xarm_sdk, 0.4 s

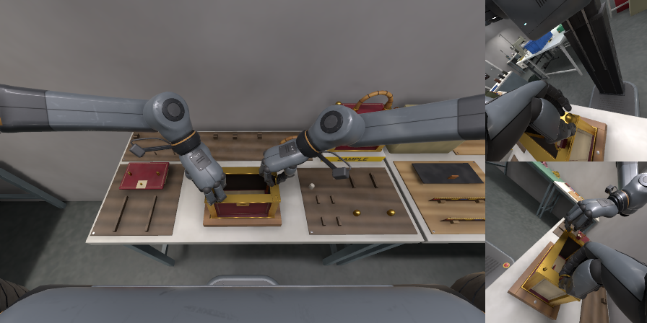R 394 -88 926, 0 1 -100, 0 100 1, 0, tips 16 38 123, 24 55 125, 6 53 124, -14 42 57. L 350 91 938, 0 1 -100, 69 72 1, 24, tips 17 -26 123, 25 -67 125, 6 -67 125, -13 -41 66. Base. Head 0 55. Camera 122 0 1405, 57 0 -82, 0 -100 0
right.set_servo_cartesian([393.6, -88.2, 925.9, 179.6, 0.3, -180.0])
right.set_gripper_position(0)
right.move_thumb(16.5, 37.7, 122.8)
right.move_index(24.2, 55.0, 125.2)
right.move_middle(5.6, 52.8, 123.6)
right.move_ring(-13.5, 42.3, 56.8)
left.set_servo_cartesian([349.7, 91.4, 937.6, 179.6, -0.2, 136.1])
left.set_gripper_position(214)
left.move_thumb(17.2, -26.5, 123.1)
left.move_index(25.3, -67.0, 124.6)
left.move_middle(5.6, -67.2, 124.5)
left.move_ring(-13.1, -40.6, 66.2)
base.move(0.0, 0.0, 0.0)
head.move(-0.1, 55.0)

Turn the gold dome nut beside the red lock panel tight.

right.set_servo_cartesian([392.8, -89.3, 921.9, 179.9, 0.2, -180.0])
right.set_gripper_position(2)
right.move_thumb(25.1, 74.9, 101.8)
right.move_index(22.3, 30.9, 113.2)
right.move_middle(5.6, 32.1, 109.8)
right.move_ring(-13.3, 41.5, 57.3)
left.set_servo_cartesian([347.5, 91.7, 929.6, 179.5, -0.2, 183.9])
left.set_gripper_position(212)
left.move_thumb(16.9, -27.2, 123.2)
left.move_index(25.0, -66.7, 124.6)
left.move_middle(5.6, -67.5, 124.5)
left.move_ring(-13.2, -40.5, 66.4)
head.move(0.1, 55.0)
